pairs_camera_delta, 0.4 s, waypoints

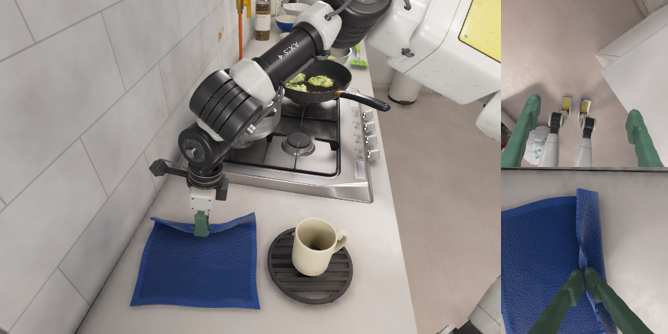R -109 136 673, -15 73 67, 1 -67 74, 2. L 321 301 294, 0 74 67, -55 -56 62, 124. Camera 1456, 0 -74 -67

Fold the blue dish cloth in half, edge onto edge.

R: position x=-2 y=+49 z=-53 rotation rx=-5.6 ry=-0.4 rz=-0.1 grip=-2 | L: position x=+0 y=+0 z=+0
